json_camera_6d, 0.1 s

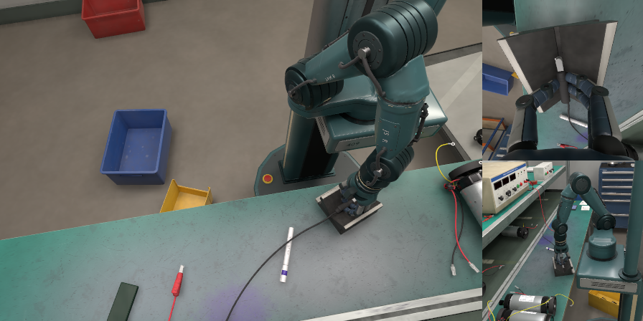R 266 107 783, -5 48 87, 42 80 -42, 7, tips 0 -11 121, 10 10 123, -10 11 123. Camera 799, -5 -46 -89
{"arm": {"position": [0.266, 0.107, 0.783], "rotation": [0.905, -0.351, 0.242, 0.424, 0.802, -0.421], "gripper": 0.007, "thumb": [0.000, -0.011, 0.121], "index": [0.010, 0.010, 0.123], "middle": [-0.010, 0.011, 0.123]}}

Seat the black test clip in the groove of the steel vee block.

{"arm": {"position": [0.266, 0.107, 0.784], "rotation": [0.904, -0.351, 0.242, 0.424, 0.802, -0.420], "gripper": 0.000, "thumb": [0.000, -0.009, 0.121], "index": [0.010, 0.009, 0.122], "middle": [-0.010, 0.010, 0.123]}}
